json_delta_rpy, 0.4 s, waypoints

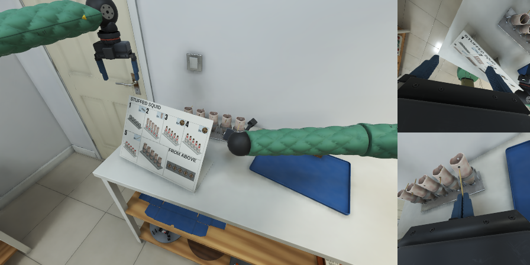R 761 -169 117, 83 -14 -53, -33 -90 -28, 2. L 806 299 374, 0 0 -100, 0 -100 0, 110. Base. Camera 150 1 633, 77 0 -63, 0 -100 0

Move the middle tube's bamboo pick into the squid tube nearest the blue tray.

{"right": {"position": {"x": 5.8, "y": -1.1, "z": 0.2}, "rotation": {"roll": 0.0, "pitch": 0.0, "yaw": -0.3}, "grip": 0.00}, "left": {"position": {"x": 0.1, "y": 0.1, "z": -0.1}, "rotation": {"roll": 0.0, "pitch": -0.1, "yaw": 0.0}}}
